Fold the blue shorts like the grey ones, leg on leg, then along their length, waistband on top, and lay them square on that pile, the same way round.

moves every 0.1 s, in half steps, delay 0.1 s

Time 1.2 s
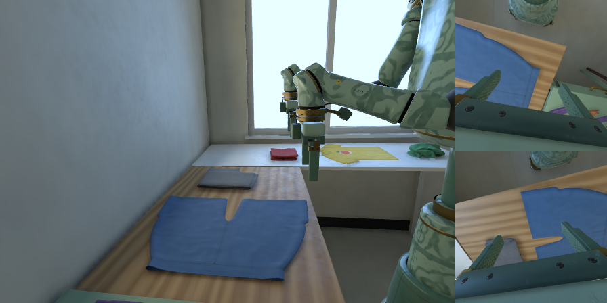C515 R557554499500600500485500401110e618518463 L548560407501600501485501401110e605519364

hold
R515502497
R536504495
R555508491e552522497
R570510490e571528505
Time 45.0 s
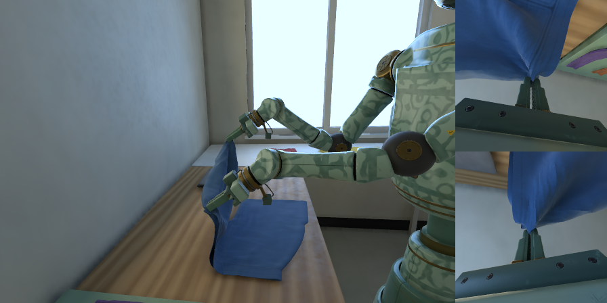C515 R494557504418555513505529404003e601565488 L481588417420559513485501401006e588542376

hold
hold
hold
hold
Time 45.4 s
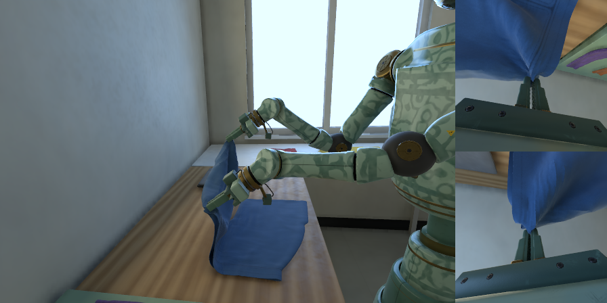C515 R494557504418555513505529404003e601565488 L481588417420559513485501401006e588542376

hold
hold
hold
hold
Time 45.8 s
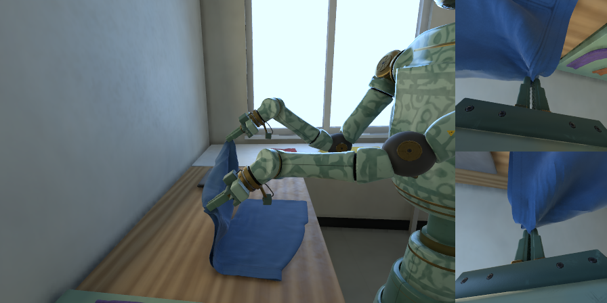C515 R494557504418555513505529404003e601565488 L481588417420559513485501401006e588542376

R504502499 L504500501
R521520498501500504500 L513512499500500502500
R538540496502498509500 L523528497499500506500
R546548493504498511500 L529534496501500506500
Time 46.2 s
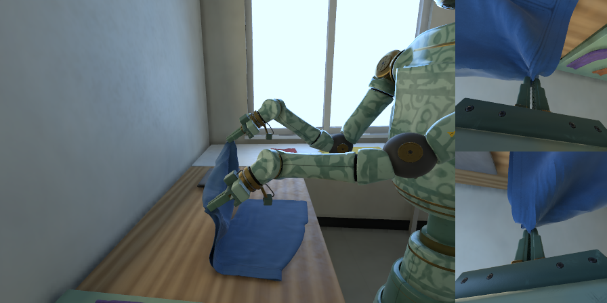C515 R495559504417555513504529405003e604566487 L482589417420558512485500401006e589543376

R546546493504500511500 L529532496501500506500
R536538495502500509500 L523526497
R521518498503500507500e542510525 L516518499501500504500
R513508499503500507500e539492625 L512512501
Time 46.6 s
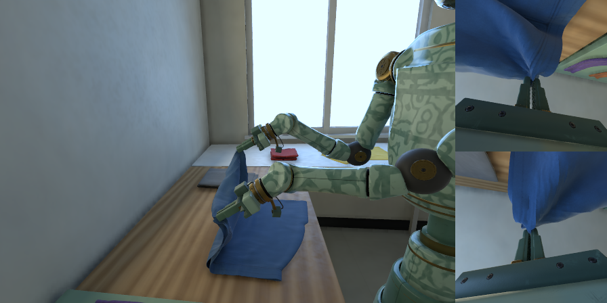C515 R504569502413548513503532405003e617573482 L488596416417555512485500401006e594551373

R517522495501498504500e543478656 L511512498
R523530497500496502500e537486586 L510512500500500502500
R530530494502496502500e541508500 L517516497
R539536492503498503500e553520464 L524524493502498502500
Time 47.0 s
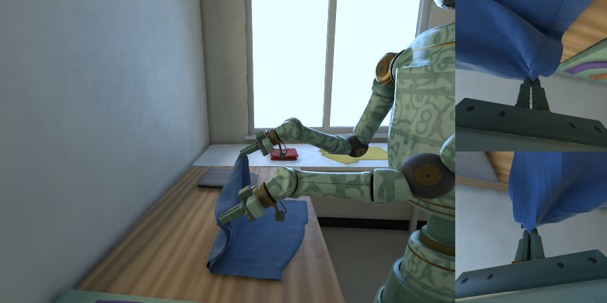C515 R508573502412545514502533406003e626571503 L490598416416553513485500401006e596553372

R546544493505500505500 L528526492
R548548496505500505500 L531526496500500502500
R548546496505498505500 L531528496
R547546492505498503500 L530530494500500502500
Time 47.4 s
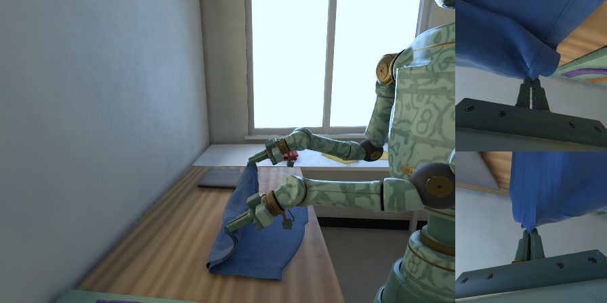C515 R517583501410541514502536407003e638574497 L496604415416552513485500401006e602558370

R547546492505498503500 L530528494e523520487
R548546494505498503500 L531528496502500502500e521518486
R548546494505498505500 L531528496e524518491
R548548494 L530528494500500502500
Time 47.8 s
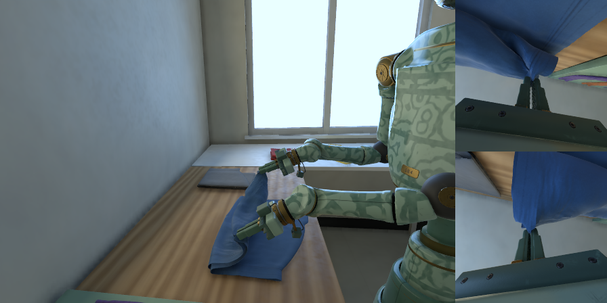C515 R527593499409539514503540408003e650575492 L502610414415551513485500401006e607562368

R548548494505500503500 L530528494
R546546493505498503500 L529528496500500502500
R548546494 L529526496
R548544494500500498500 L529520496500500498500
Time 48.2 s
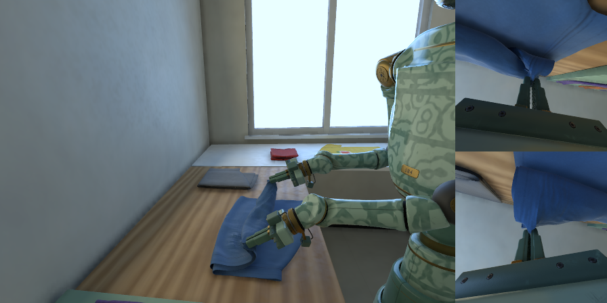C515 R538604497407535514503543410003e662573486 L509617413414550513485499401006e613567367

R551542492501500494500 L529518496499500496500
R551542492500500492500 L530518494499500494500
R549542492500500492500 L529518496
R549542492499500494500 L528516496499498496500
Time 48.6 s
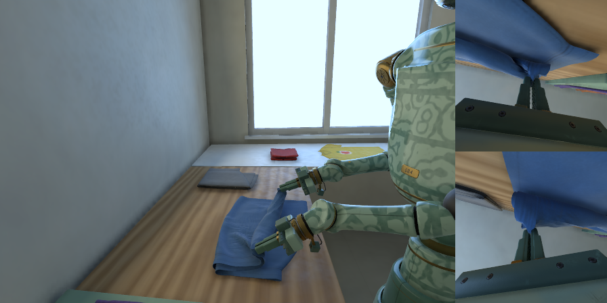C515 R548613496409538514505543410003e668572483 L515621412416553513485500401006e617569365

R551542492499500494500 L529518496499498496500
R550542494499500494500 L529518496499500496500
R538530496499500494500 L521514496501500496500
R517514497 L509506498500500498500
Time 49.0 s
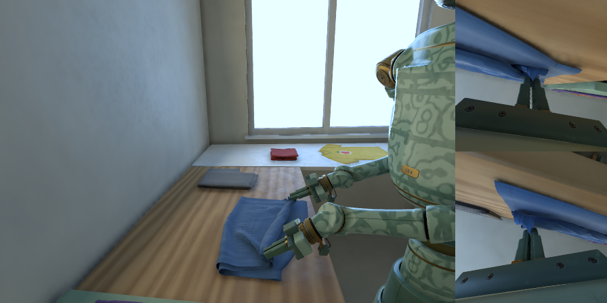C515 R558622494411543513507542410003e674569480 L521625411418555512485499401006e622571364

hold
hold
R500498500
hold
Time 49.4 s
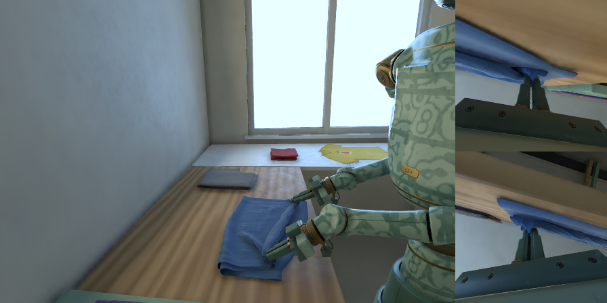C515 R560624494411544513507542410003e675569479 L522626411418556512485500401006e622571364

hold
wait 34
R505498503500500500511 L505500495500500500510
R509496506500500500525 L508500490500500500522
R512494511 L510498484
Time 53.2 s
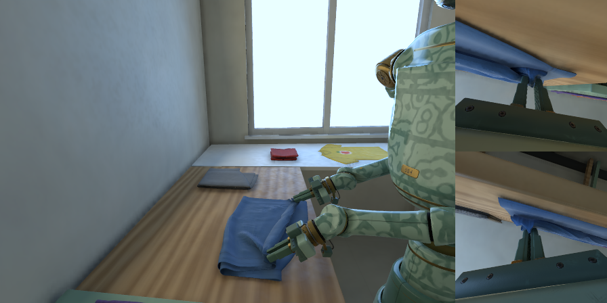C515 R561623494411544513507542410028e676569480 L523626410418556512485500401028e623572363

R512492511500500500514 L510496484500500500514
R514490511 L512498482e510504473
R516490512500500500508 L516498483500500500508
R523488509499500494500 L520492482
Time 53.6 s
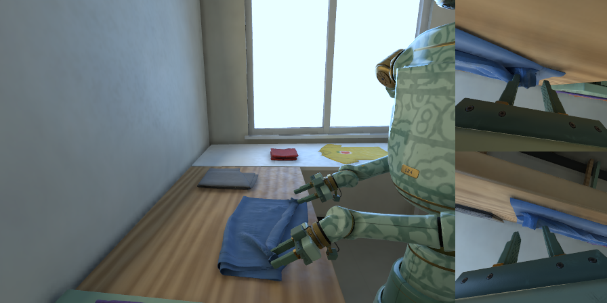C515 R563622497411544513507542409050e678567482 L525625406418556512485500401050e625572359

R528482504499500487500 L526484485
R531472500497500485500 L529470490
R533460497497500485500 L532458493
R532450494497498483500 L529446496
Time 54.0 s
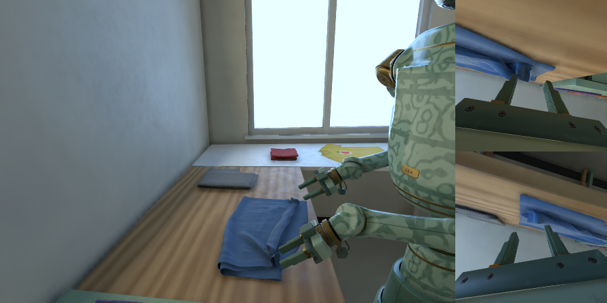C515 R570617497416552513511540409050e684564486 L531621404418556512485500401050e630574354

R526444495497498483500e524474540 L525442497
R519448496497500485500e514480538 L517446497
R513456497499500485500 L513454499
R507474497 L506472499
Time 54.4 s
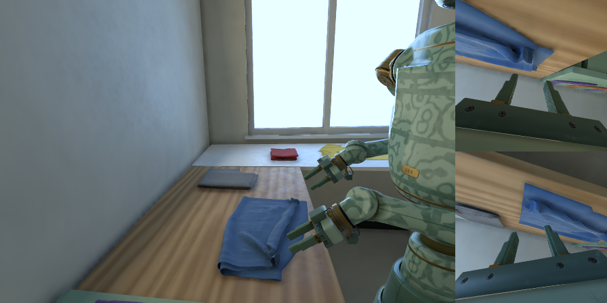C515 R575605497423563511516536408050e689558495 L536608403418556512485500401050e637575350

hold
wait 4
R500500500
hold
hold
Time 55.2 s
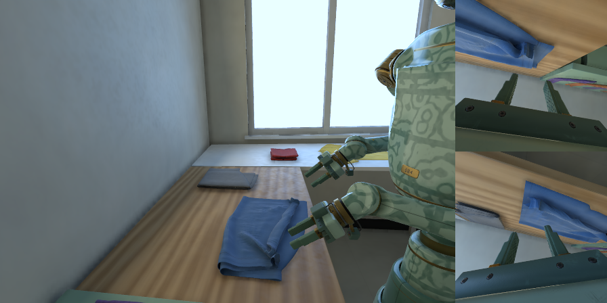C515 R576604496424564511517536408050e689558496 L536607403418556512485500401050e637575350

R500500500 B501500499
B505497490
B512492473
L498500502 B520486456
B526482446
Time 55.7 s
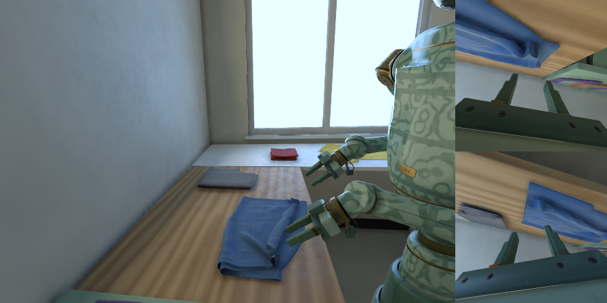C515 R576604500424564514513537408050e690558496 L534607408418556515482500402050e632575352

B527482444
B523485451
B516489464
B508494482
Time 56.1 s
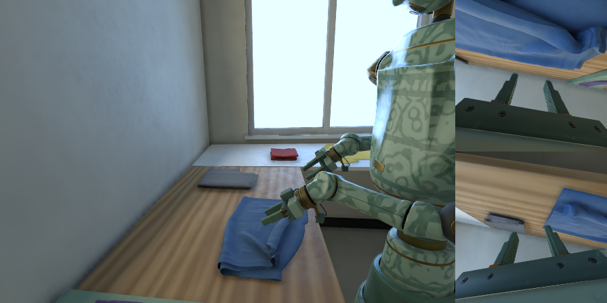C515 R578604519428564526499536407050e690558497 L522607435422556527467500406050e611575363

hold
hold
hold
hold
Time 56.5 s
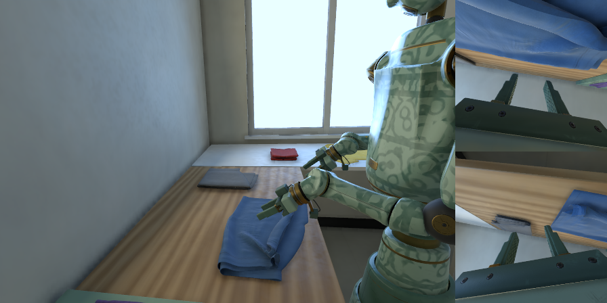C515 R580604523428564528496536407050e691558497 L521607440423556530464500407050e607575366

hold
hold
hold
R488502487497502495503 L500502500497500495503
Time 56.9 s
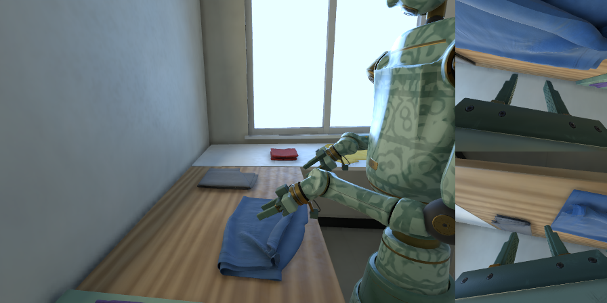C515 R580604523428564528496536407050e691558497 L521607440423556530464500407050e607575366

R474506476494504491506 L500506502496502489506
R466510468490504488500 L498508502495502487500
R461512463488506487503 L498510500493502484503
R458512458487506485500 L500512502492502482500
